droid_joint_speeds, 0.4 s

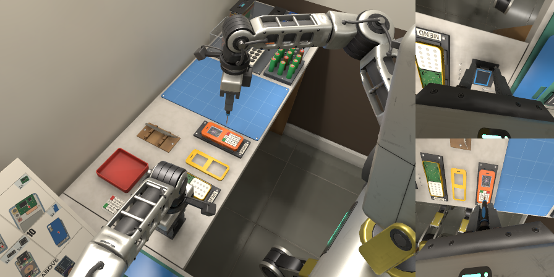R joints 117 36 -107 88 -69 90 17, 480 -179 167, 0 0 -100, 53 -85 0, 16. L joints 108 33 -116 110 99 -70 83, 402 117 27, 0 0 -100, -19 98 0, 40. Torso joints 304. Base. Camera 160 307 759, 38 -48 -79, -76 -65 3

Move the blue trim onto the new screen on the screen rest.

[0.00, 0.00, 0.00, 0.00, 0.00, 0.00, 0.00, 1.00, -0.02, -0.01, 0.01, -0.07, 0.01, -0.01, -0.06, 0.64, 0.000, 0.000, 0.000, 0.000]
